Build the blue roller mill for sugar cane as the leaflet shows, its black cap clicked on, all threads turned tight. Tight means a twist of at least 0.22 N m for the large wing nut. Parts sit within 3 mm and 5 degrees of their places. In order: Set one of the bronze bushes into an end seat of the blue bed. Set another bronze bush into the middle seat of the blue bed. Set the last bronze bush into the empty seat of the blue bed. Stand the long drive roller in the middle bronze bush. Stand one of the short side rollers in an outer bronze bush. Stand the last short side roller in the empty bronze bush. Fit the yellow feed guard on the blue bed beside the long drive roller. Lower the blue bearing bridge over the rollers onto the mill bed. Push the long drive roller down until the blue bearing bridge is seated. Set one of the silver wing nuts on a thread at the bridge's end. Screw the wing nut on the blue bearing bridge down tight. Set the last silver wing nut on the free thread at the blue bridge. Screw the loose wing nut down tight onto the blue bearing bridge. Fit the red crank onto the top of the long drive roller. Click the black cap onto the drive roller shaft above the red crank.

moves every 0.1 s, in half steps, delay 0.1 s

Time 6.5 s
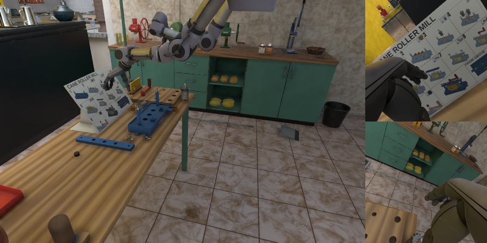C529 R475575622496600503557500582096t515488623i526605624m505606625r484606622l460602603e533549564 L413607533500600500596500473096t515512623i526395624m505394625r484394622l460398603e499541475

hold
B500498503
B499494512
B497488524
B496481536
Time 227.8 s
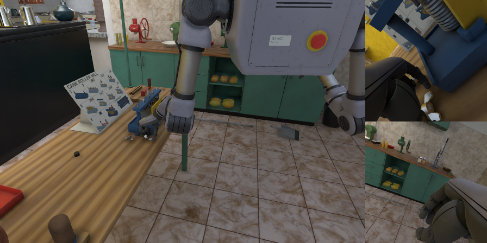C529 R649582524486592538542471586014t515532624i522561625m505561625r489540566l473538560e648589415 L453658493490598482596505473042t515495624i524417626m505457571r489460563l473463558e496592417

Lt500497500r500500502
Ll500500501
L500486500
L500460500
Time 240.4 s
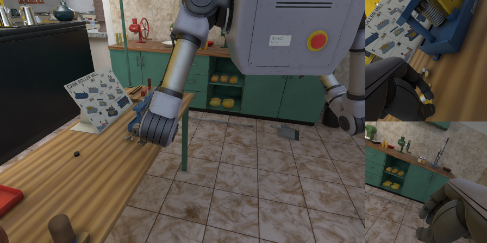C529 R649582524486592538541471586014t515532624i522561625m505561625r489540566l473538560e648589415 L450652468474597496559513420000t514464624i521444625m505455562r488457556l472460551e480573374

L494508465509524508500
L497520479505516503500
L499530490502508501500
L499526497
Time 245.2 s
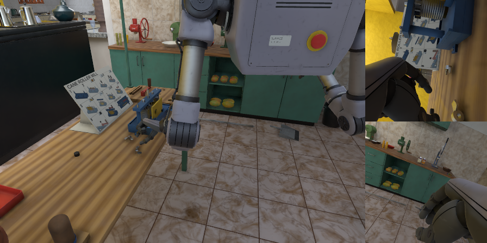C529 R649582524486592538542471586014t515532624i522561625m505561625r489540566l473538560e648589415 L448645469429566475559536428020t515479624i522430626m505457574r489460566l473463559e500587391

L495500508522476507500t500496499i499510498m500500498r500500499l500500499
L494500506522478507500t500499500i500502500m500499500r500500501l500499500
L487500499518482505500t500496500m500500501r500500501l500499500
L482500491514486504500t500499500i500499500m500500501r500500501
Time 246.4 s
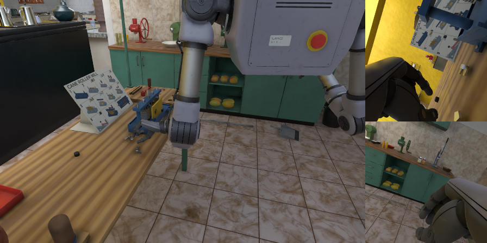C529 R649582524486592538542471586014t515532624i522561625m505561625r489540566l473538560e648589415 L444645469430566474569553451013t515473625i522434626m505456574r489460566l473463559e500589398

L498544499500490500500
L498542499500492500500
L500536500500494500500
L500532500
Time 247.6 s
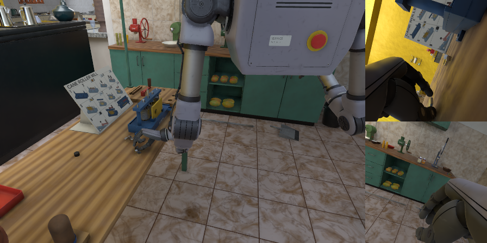C529 R649582524486592538542471586014t515532624i522561625m505561625r489540566l473538560e648589415 L444657469432566469572553455004t514467625i522439626m505456574r489460566l473463559e502591407

L500500500t501495500i499506500
Lt501494500i500506500
Lt501496499i500505498
Lt501489496i499511495m500500497r500500498l500499498
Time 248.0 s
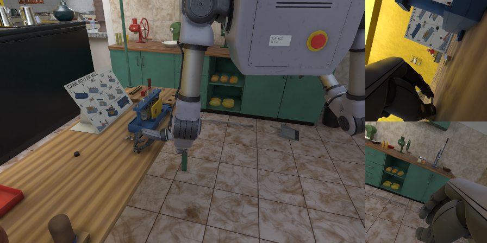C529 R649582524486592538542471586014t515532624i522561625m505561625r489540566l473538560e648589415 L444657469432566469572553455001t514465625i521442627m505456574r489460566l473463559e502591407

Lt502483493i498517492r500500497l500500497
Lt503482493m500500497
Lt504482493i499517493m500500497r500500497l500500498
Lm500500497r500500497l500500498
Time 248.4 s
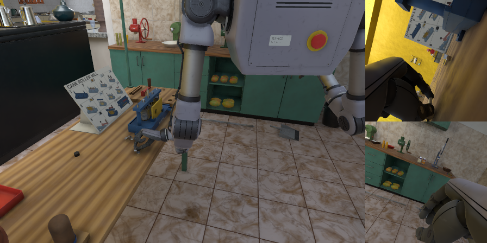C529 R649582524486592538542471586014t515532624i522561625m505561625r489540566l473538560e648589415 L444657469432566469572553455000t513463624i521443625m505456571r489460563l473463556e502591407

Lt505483494m500500497l500500498
Lm500500497r500500497l500500498
hold
Lm500500497r500499497l500499498
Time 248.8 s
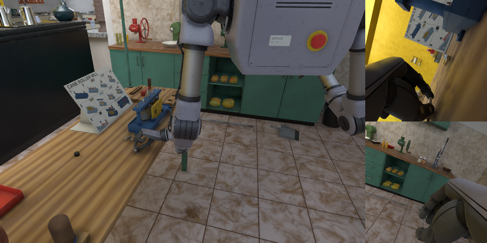C529 R649582524486592538542471586014t515532624i522561625m505561625r489540566l473538560e648589415 L444657469432566469572553455000t513463624i521443626m505456567r489460559l473462554e502591407

hold
L499490497496500500500m500500497r500499498l500499498
L499470494490502496500
L496466491482502495500
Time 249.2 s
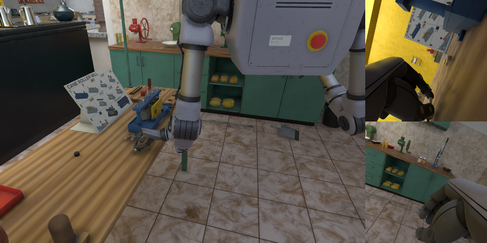C529 R649582524486592538542471586014t515532624i522561625m505561625r489540566l473538560e648589415 L444653468432566466572550453000t513463624i521443626m505456564r488459557l473461552e502591404

L497478486471502493500t506483494m500499499r500499499l500499499
L497492482465502492500
L498496480462502493500
L497498479460502492500
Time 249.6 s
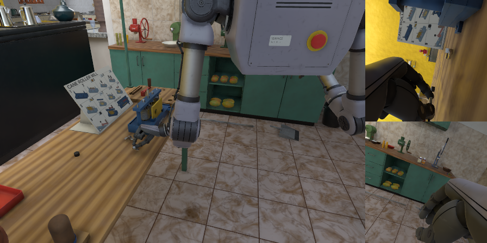C529 R649582524486592538542471586014t515532624i522561625m505561625r489540566l473538560e648589415 L444651463435559451574533441000t514464624i521443626m505455563r488458556l472460551e501590402

L497498479461504490500
L496496481461504490500
L496496481461504490500
L497498482461504490500
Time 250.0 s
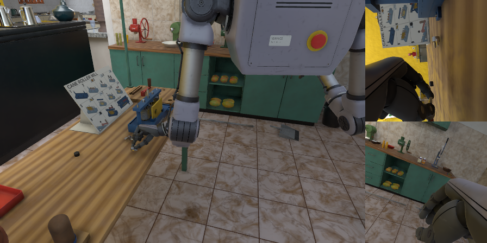C529 R649582523486592538542471586014t515532624i522561625m505561625r489540566l473538560e648589415 L443650459438550440574512434000t514464624i521443626m505455563r488458556l472460551e500590401

L497498482463506488500
L496498483463506488500
L495496485464508486500
L497494486464508486500
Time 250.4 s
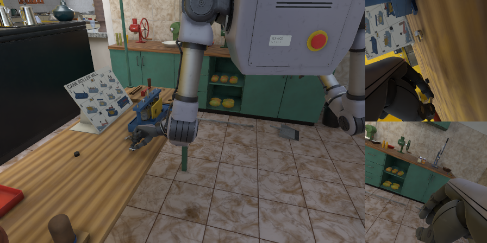C529 R649582524486592538542471586014t515532624i522561625m505561625r489540566l473538560e648589415 L442649456439538431571487430000t514464624i521443626m505455563r488458556l472460551e499590401

L497494486465508485500
L496496488466508486500
L496496488465510485500
L498496489466510483500
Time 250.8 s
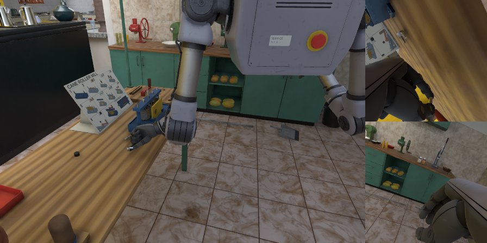C529 R649582524486592538542471586014t515532624i522561625m505561625r489540566l473538560e648589415 L442648453437526426563462433000t514464624i521443626m505455563r488458556l472460551e497590401

L498496489466512483500
L496494491466512483500
L496496491467512484500
L496496491469514482500
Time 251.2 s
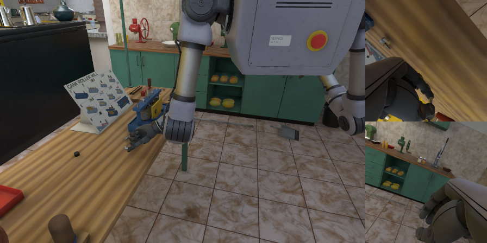C529 R649582524486592538542471586014t515532624i522561625m505561625r489540566l473538560e648589415 L441647450434516427552439440000t514464624i521443626m505455563r488458556l472460551e496589401

L496496491469514482500
L497496493469514482500
L498496496470516481500
L497496498470516481500
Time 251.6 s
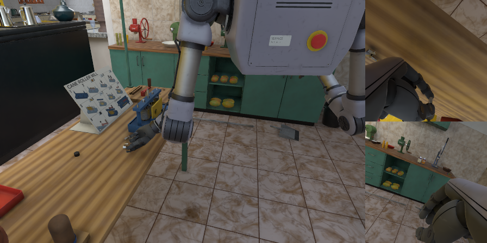C529 R649582524486592538542471586014t515532624i522561625m505561625r489540566l473538560e648589415 L440646449427508433534418453000t514464624i521443626m505455563r488458556l472460551e495589400

L496498495471516482500
L497498498472518480500
L499498497471518479500
L499496497471518479500
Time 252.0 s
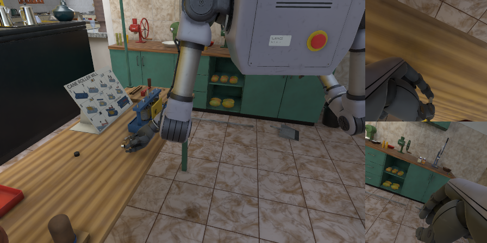C529 R649582524486592538542471586014t515532624i522561625m505561625r489540566l473538560e648589415 L439645449420506440518408466000t514464624i521443626m505455563r488458556l472460551e493589400

L498498499472518480500
L498498499472518480500
L498500499473520478500
L500500500475520480500
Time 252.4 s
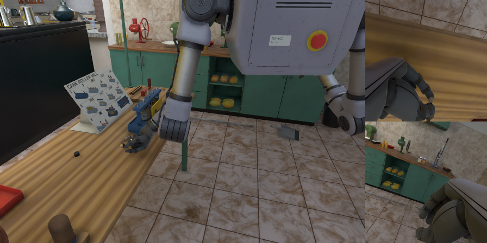C529 R649582524486592538542471586014t515532624i522561625m505561625r489540566l473538560e648589415 L439645449414508450500401484000t514464624i521443626m505455563r488458556l472460551e492588400

L500500500475522480500
L501500503476522478500
L500502504476524478500
L500502504476524478500
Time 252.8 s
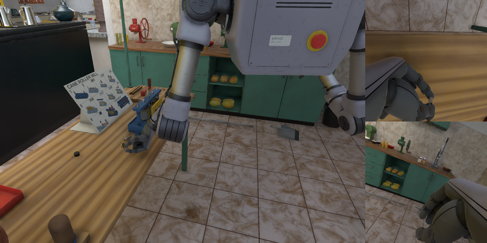C529 R649582524486592538542471586014t515532624i522561625m505561625r489540566l473538560e648589415 L438645450408514463484401503000t514464624i521443626m505455563r488458556l472460551e491588399

L501502503478524479500
L501502503478524479500
L500502504478524479500
L501502506479522477500
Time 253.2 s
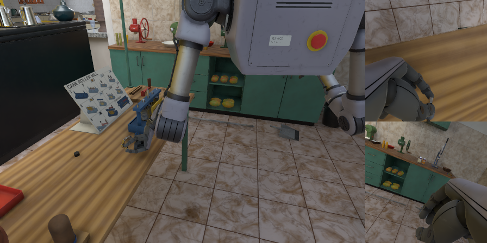C529 R649582523486592538542471586014t515532624i522561625m505561625r489540566l473538560e648589415 L438646451406524476471407523000t514464624i521443626m505455563r488458556l472460551e490588399

L503502507481524478500
L503504507481526478500
L503504507481526478500
L503504507481526478500
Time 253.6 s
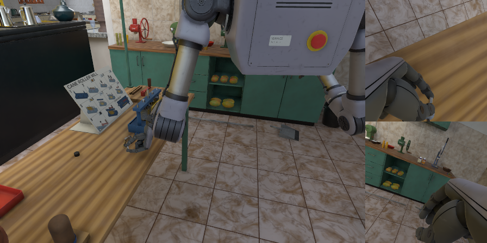C529 R649582523486592538542471586014t515532624i522561625m505561625r489540566l473538560e648589415 L439647453408536489462417542000t514464624i521443626m505455563r488458556l472460551e488587399

L505504508482528477500
L506504506483528478500
L505506508483528478500
L505506508485528479500
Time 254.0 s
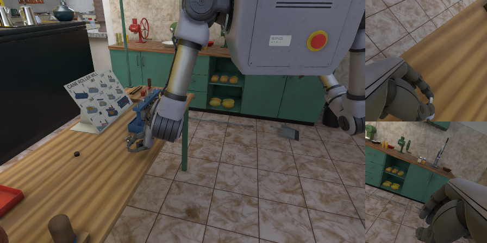C529 R649582523486592538542471586014t515532624i522561625m505561625r489540566l473538560e648589415 L440649455414551501460431560000t514464624i521443626m505455563r488458556l472460551e487587398

L504506509485528479500
L505506508486528477500
L505506508484528476500
L505506508483528478500
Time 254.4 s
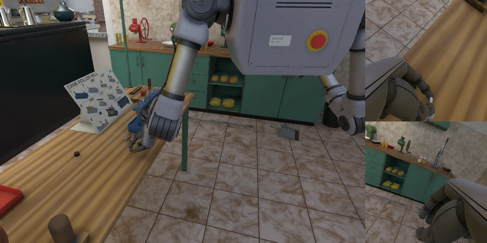C529 R649582524486592538542471586014t515532624i522561625m505561625r489540566l473538560e648589415 L442651457425565512463444574000t514464624i521443626m505455563r488458556l472460551e484586398

L504506509485528479500
L504510509488524481500
L503518507492518486500
L502518504494510491500
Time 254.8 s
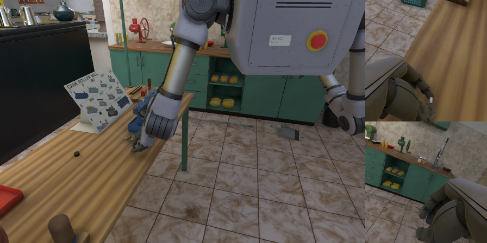C529 R649582524486592538542471586014t515532624i522561625m505561625r489540566l473538560e648589415 L443654459437576518471456585000t514464624i521443626m505455563r488458556l472460551e483586399

L502510501
hold
hold
hold
L500504500
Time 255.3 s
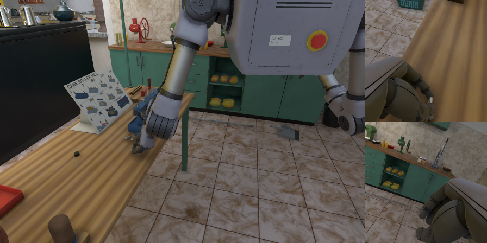C529 R649582524486592538542471586014t515532624i522561625m505561625r489540566l473538560e648589415 L443655459439577517471457586000t514464624i521443626m505455563r488458556l472460551e483586400

L500508500
L500512500t506483494i498518492r500499500l500499500
L500512500
L500510500
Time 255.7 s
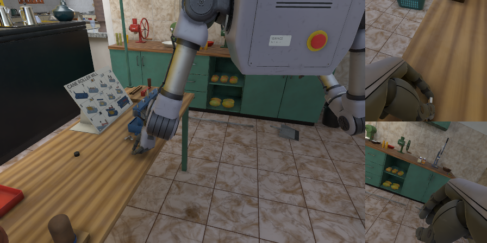C529 R649582524486592538542471586014t515532624i522561625m505561625r489540566l473538560e648589415 L443657459439577517471457586000t514464624i521443626m505455563r488457556l472460551e484586401

L500510500
hold
L500498500
hold
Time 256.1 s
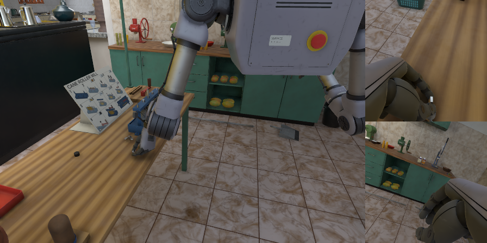C529 R649582524486592538542471586014t515532624i522561625m505561625r489540566l473538560e648589415 L443658459438577517471457586000t516464624i521443626m505455563r488457556l472459551e484586401

hold
hold
hold
hold
Lt502489496i499512495
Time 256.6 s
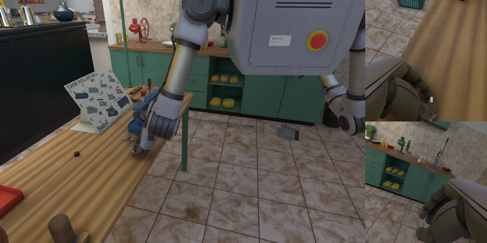C529 R649582524486592538542471586014t515532624i522561625m505561625r489540566l473538560e648589415 L443658459439577517471457586000t515464624i521443626m505455563r488457556l472459551e484586401

Lt501497499i500503499
Lt500501500i500499500
hold
Lt501501500i500499500
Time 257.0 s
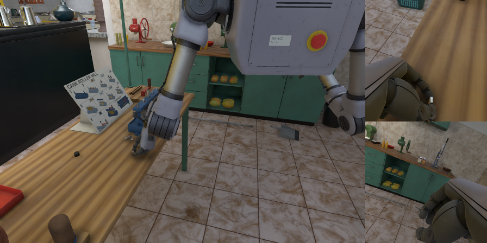C529 R649582524486592538542471586014t515532624i522561625m505561625r489540566l473538560e648589415 L443658459438577517471457586003t515466624i521441626m505455563r488457556l472459551e484586401

hold
Lt501503500i501497500
Lt500507500i501493500m500501504r500502504l500501503
Lm500500506r500501505l501502505
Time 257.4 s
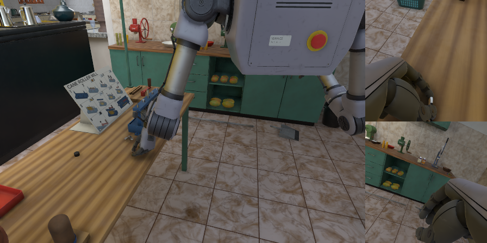C529 R649582524486592538542471586014t515532624i522561625m505561625r489540566l473538560e648589415 L443658459438577517471457586007t516469624i522438626m505455564r488457557l472460552e484586401

Lt499504500i500496500m500500506r500501505l501502506
Lm500500506r500501505l500502505
Lm500501505r500501504
Lm500501504r500502504l500500502
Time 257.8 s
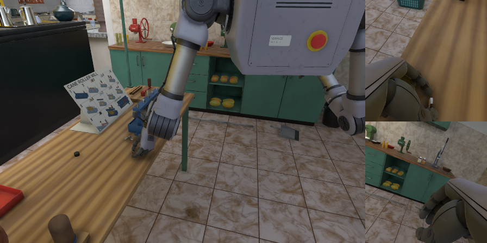C529 R649582524486592538542471586014t515532624i522561625m505561625r489540566l473538560e648589415 L443658459438577517471457586013t515473624i522434626m505456572r489459564l473462558e484586401

Ll500500501
Lm500500501l500500501
Lm500500501
L500492500502500501500t500502500i500498500
L501470498503496502500t500505500i500495500
L500454496506490506500t500507500i500494500
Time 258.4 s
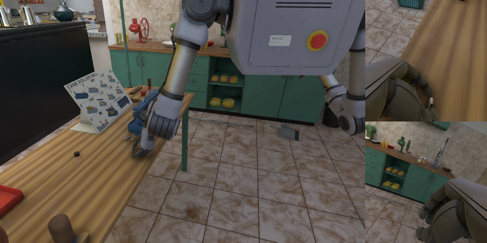C529 R649582524486592538542471586014t515532624i522561625m505561625r489540566l473538560e648589415 L443656459438576518471457585014t515474624i522433626m505457574r489460566l473462559e483586400

L501464491511480509500
L502482489515472514500
L503492488518470516500
L505492489518470516500
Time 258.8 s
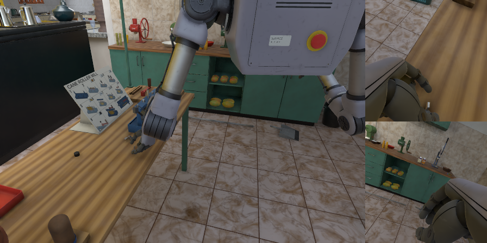C529 R649582524486592538542471586014t515532624i522561625m505561625r489540566l473538560e648589415 L443650457430570514463447576022t515480624i523428626m505457574r489460566l473462559e482585396

L503492488518468516500
L502492489518468516500
L502492489518468516500
L502492489518470516500
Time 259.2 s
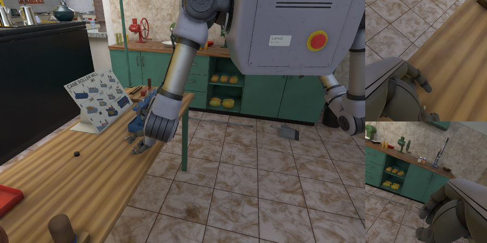C529 R649582524486592538542471586014t515532624i522561625m505561625r489540566l473538560e648589415 L443648454420559505454433558023t515480624i523428626m505457574r489460566l473462559e483584394

L502494489518470516500
L502492489518470516500
L502492489518470516500
L499492490519470515500
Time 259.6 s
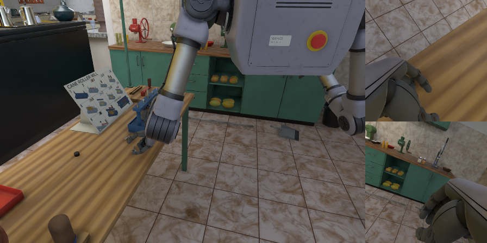C529 R649582524486592538542471586014t515532624i522561625m505561625r489540566l473538560e648589415 L444646452413549494452421538023t515480624i523428626m505457574r489460566l473462559e485584392

L499494490520470513500
L498494492520468513500
L499496490520468513500
L499496490520468513500
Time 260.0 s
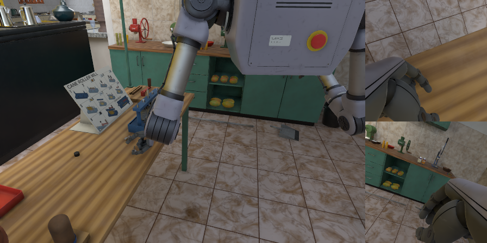C529 R649582524486592538542471586014t515532624i522561625m505561625r489540566l473538560e648589415 L443644449411542481455412516023t515480624i523428626m505457574r489460566l473462559e484583390

L499496490520470513500
L499496494521470511500
L497496493523470512500
L498496492523470512500
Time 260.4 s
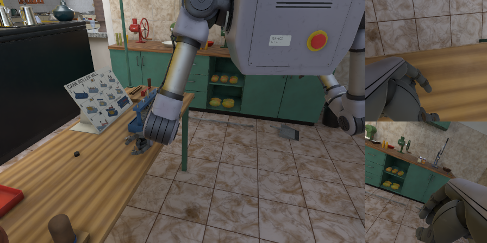C529 R649582524486592538542471586014t515532624i522561625m505561625r489540566l473538560e648589415 L443643447414538466463408490023t515480624i523428626m505457574r489460566l473462559e483582388

L498498489523470512500
L498498492524470511500
L497496493522470509500
L497496493522470509500
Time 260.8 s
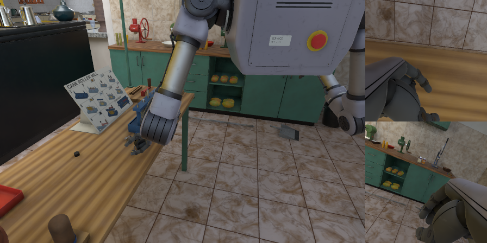C529 R649582524486592538542471586014t515532624i522561625m505561625r489540566l473538560e648589415 L443643445419538455474408469023t515480624i523428626m505457574r489460566l473462559e481580385

L497496493522472509500
L497498493524470511500
L499498494524470511500
L499498497523470508500
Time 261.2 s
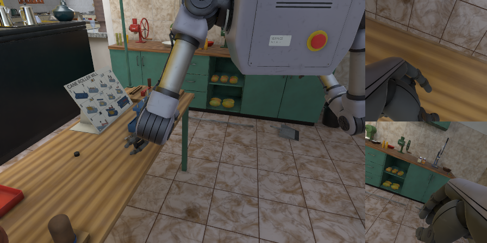C529 R649582524486592538542471586014t515532624i522561625m505561625r489540566l473538560e648589415 L443642443427540445490414451023t515480624i523428626m505457574r489460566l473462559e480578383

L498496499525470506500
L498496499522476507500
L498500499512486503500
hold
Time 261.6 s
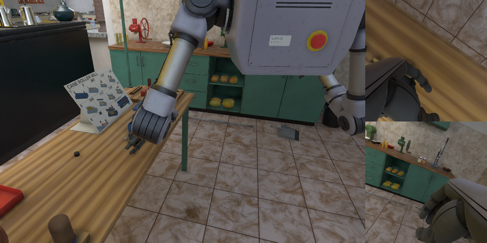C529 R649582523486592538542471586014t515532624i522561625m505561625r489540566l473538560e648589415 L443642442436547439505423436023t515480624i523428626m505457574r489460566l473462559e478576381

hold
hold
L500498500511488502500
L502498501520476506500
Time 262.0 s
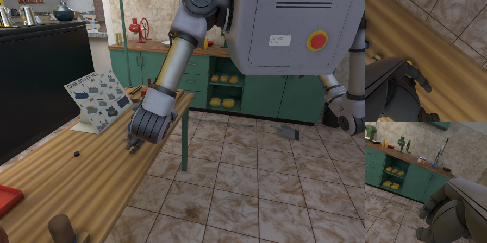C529 R649582524486592538542471586014t515532624i522561625m505561625r489540566l473538560e648589415 L443642442437547438505423436023t515480624i523428626m505457574r489460566l473462559e477576381

L500498500526472507500
L500498500527472505500
L500498500527472505500
L499498502526472504500
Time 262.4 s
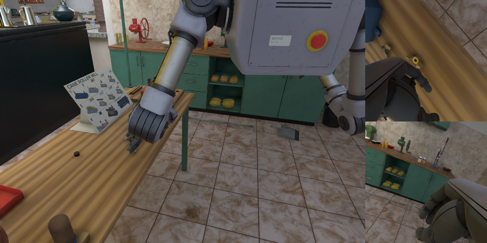C529 R649582523486592538542471586014t515532624i522561625m505561625r489540566l473538560e648589415 L443642442447556436523437426023t515480624i523428626m505457574r489460566l473462559e475574379

L500500500526470504500
L499500502527470505500
L499498502527472505500
L501500503527472503500
